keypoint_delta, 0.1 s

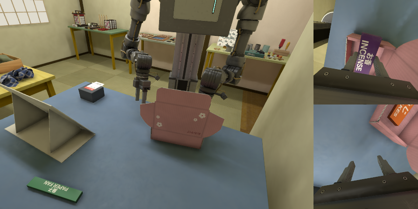R -64 464 734, -6 96 -27, 52 -20 -83, 67. L 231 467 612, -6 100 2, -22 0 -98, 46. Base. Camera 586, 3 55 83, 100 -6 0

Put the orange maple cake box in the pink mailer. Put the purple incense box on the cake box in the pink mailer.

R500500499 L466501506499500505497500497 B500500500
